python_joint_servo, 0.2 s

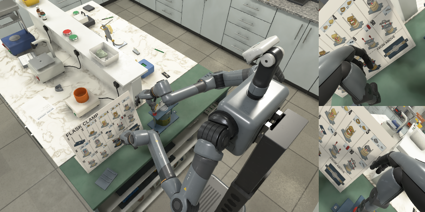R joints 51 8 -63 91 16 -83 64, 538 159 1117, 0 0 -100, 96 27 0, 87, tips 16 -7 123, 28 97 125, 6 97 125, -13 40 66. L joints -21 46 -6 126 23 -59 29, 451 350 1034, 1 1 -100, -100 -2 -1, 19, tips 17 -21 108, 26 -71 109, 6 -44 75, -13 -40 67. Torso joints 868. Base. Camera -144 700 2180, 46 -44 -78, -69 -72 0
right.servo_j([0.893, 0.145, -1.103, 1.587, 0.288, -1.450, 1.113])
right.gripper.move(0.087)
right.move_thumb(0.016, -0.007, 0.123)
right.move_index(0.028, 0.097, 0.125)
right.move_middle(0.006, 0.097, 0.125)
right.move_ring(-0.013, 0.040, 0.066)
left.servo_j([-0.358, 0.806, -0.111, 2.204, 0.409, -1.031, 0.500])
left.gripper.move(0.019)
left.move_thumb(0.017, -0.021, 0.108)
left.move_index(0.026, -0.071, 0.109)
left.move_middle(0.006, -0.044, 0.075)
left.move_ring(-0.013, -0.040, 0.067)
torso.move(0.868)
base.move(0.000, 0.000, 0.000)

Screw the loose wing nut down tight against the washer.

right.servo_j([0.906, 0.127, -1.079, 1.519, 0.263, -1.462, 1.169])
right.gripper.move(0.083)
right.move_thumb(0.017, -0.003, 0.124)
right.move_index(0.028, 0.096, 0.125)
left.servo_j([-0.355, 0.806, -0.113, 2.203, 0.408, -1.033, 0.501])
left.move_middle(0.006, -0.044, 0.074)
left.move_ring(-0.013, -0.040, 0.066)
